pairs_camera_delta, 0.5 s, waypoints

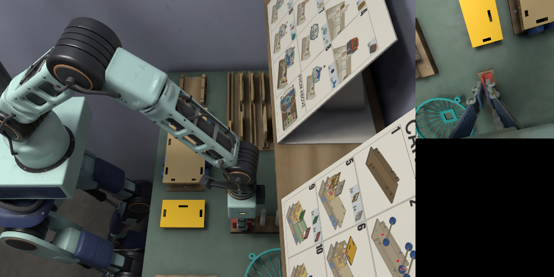R 86 207 1045, 7 57 82, 4 -82 57, 7. Base. Camera 1024, -7 -57 -82

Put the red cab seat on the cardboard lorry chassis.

position x=-1 y=-6 z=-10 grip=-7 | base forward=+0 left=+0 turn_left=+0.0
